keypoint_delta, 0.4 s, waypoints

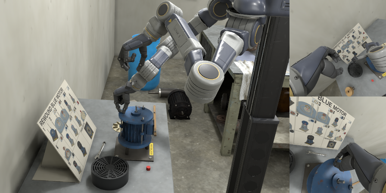R -64 693 1314, 0 100 0, -86 0 52, 0, tips 15 36 125, 16 57 126, 7 45 75, -10 42 67, -22 40 60. L -20 427 1144, -2 100 -1, 98 2 -19, 26, tips 15 -27 124, 24 -67 125, 7 -67 125, -10 -40 66, -21 -39 59. Base. Camera 898, 2 43 90, 100 -5 0

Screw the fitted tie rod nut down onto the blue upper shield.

R500500500504501497495501503t492498500i507503500m500500500r500500500l500500499 L500500500504500499495500501i500500499m500500500r500500500l500500500 B500500500
